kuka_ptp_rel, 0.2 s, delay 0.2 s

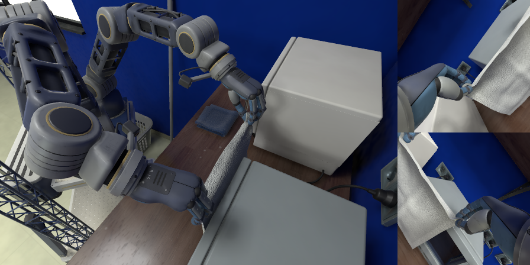R joints 72 8 -1 94 55 45 -72, 474 -592 285, 30 -16 -94, 82 -46 34, 1, tips 11 33 103, 18 44 105, 3 48 104, -10 42 102. L joints -38 35 22 56 -14 35 2, 644 -421 283, 19 -27 -94, -54 77 -33, 0, tips 13 -35 103, 19 -47 105, 4 -48 105, -10 -43 102. Torso joints 475. Camera 453 -725 617, 15 65 -74, 97 -25 -3

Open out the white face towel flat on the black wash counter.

R: GRIP(0.0)
